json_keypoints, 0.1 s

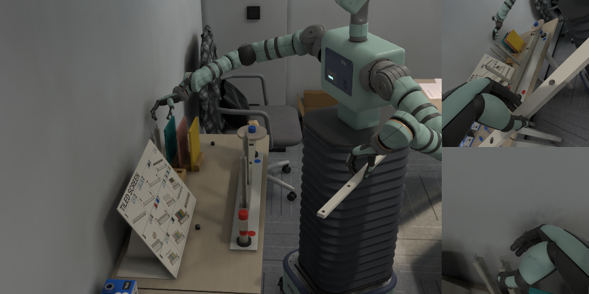R 696 -250 261, 41 75 -52, 87 -48 -1, 38, tips 13 14 105, 18 65 105, 3 65 105. L 301 497 333, 0 0 -100, -54 84 0, 17, tips 12 -27 106, 18 -56 105, 4 -57 107. Base. Camera 1081 1546 1146, -28 -82 -49, -94 35 -4
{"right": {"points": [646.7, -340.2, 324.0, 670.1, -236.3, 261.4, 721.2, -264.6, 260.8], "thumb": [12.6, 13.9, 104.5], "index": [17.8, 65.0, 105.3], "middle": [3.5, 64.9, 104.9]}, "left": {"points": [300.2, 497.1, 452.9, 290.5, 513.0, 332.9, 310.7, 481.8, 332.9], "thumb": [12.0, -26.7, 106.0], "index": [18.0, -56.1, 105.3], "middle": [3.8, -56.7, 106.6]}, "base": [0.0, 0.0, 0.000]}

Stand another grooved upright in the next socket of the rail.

{"right": {"points": [653.0, -350.6, 296.4, 678.6, -247.5, 233.3, 729.4, -276.8, 233.3], "thumb": [12.6, 13.7, 104.5], "index": [17.9, 65.2, 105.5], "middle": [3.5, 65.0, 105.0]}, "left": {"points": [300.3, 497.3, 453.0, 294.6, 507.2, 333.0, 306.8, 488.2, 333.0], "thumb": [12.0, -41.7, 101.7], "index": [17.6, -48.7, 103.4], "middle": [4.0, -48.3, 103.7]}, "base": [-0.1, -0.1, 0.000]}
